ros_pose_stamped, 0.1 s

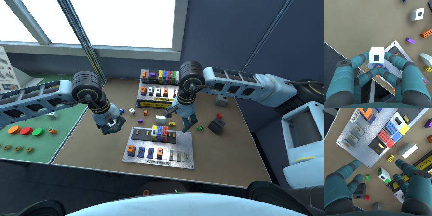R 372 -100 150, 0 1 -100, 84 55 1, 72, tips 18 -44 131, 19 44 131, -19 44 131, -19 -44 131. L 369 179 135, 1 1 -100, 60 -80 0, 21, tips 19 17 130, 19 -21 132, -19 -5 126, -19 5 126. Base. Camera 129 -5 550, 62 -5 -78, -7 -100 0
right_pose: {position: {x: 0.3724, y: -0.1003, z: 0.1496}, orientation: {x: -0.474, y: -0.880, z: -0.006, w: 0.003}}
right_gripper: {position: 0.0720}
right_thumb: {thumb_x: 0.0184, thumb_y: -0.0441, thumb_z: 0.1308}
right_index: {index_x: 0.0186, index_y: 0.0441, index_z: 0.1313}
right_middle: {middle_x: -0.0186, middle_y: 0.0438, middle_z: 0.1312}
right_ring: {ring_x: -0.0186, ring_y: -0.0438, ring_z: 0.1312}
left_pose: {position: {x: 0.3694, y: 0.1794, z: 0.1346}, orientation: {x: -0.949, y: -0.316, z: -0.007, w: 0.000}}
left_gripper: {position: 0.0209}
left_thumb: {thumb_x: 0.0186, thumb_y: 0.0165, thumb_z: 0.1305}
left_index: {index_x: 0.0186, index_y: -0.0206, index_z: 0.1317}
left_middle: {middle_x: -0.0186, middle_y: -0.0050, middle_z: 0.1260}
left_ring: {ring_x: -0.0186, ring_y: 0.0050, ring_z: 0.1262}
base: {forward: 0.0000, left: 0.0000, turn_left: 0.000}

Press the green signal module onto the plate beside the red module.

right_pose: {position: {x: 0.4107, y: -0.1453, z: 0.1350}, orientation: {x: -0.639, y: -0.770, z: -0.002, w: 0.001}}
right_gripper: {position: 0.0721}
right_thumb: {thumb_x: 0.0184, thumb_y: -0.0443, thumb_z: 0.1308}
right_index: {index_x: 0.0186, index_y: 0.0446, index_z: 0.1306}
right_middle: {middle_x: -0.0186, middle_y: 0.0439, middle_z: 0.1312}
right_ring: {ring_x: -0.0186, ring_y: -0.0442, ring_z: 0.1312}
left_pose: {position: {x: 0.3190, y: 0.1109, z: 0.1303}, orientation: {x: -0.857, y: -0.516, z: -0.001, w: 0.000}}
left_gripper: {position: 0.0063}
left_thumb: {thumb_x: 0.0186, thumb_y: -0.0098, thumb_z: 0.1178}
left_index: {index_x: 0.0186, index_y: 0.0204, index_z: 0.1072}
left_middle: {middle_x: -0.0186, middle_y: 0.0167, middle_z: 0.1113}
left_ring: {ring_x: -0.0186, ring_y: -0.0172, ring_z: 0.1114}
base: {forward: 0.0001, left: 0.0001, turn_left: -0.001}
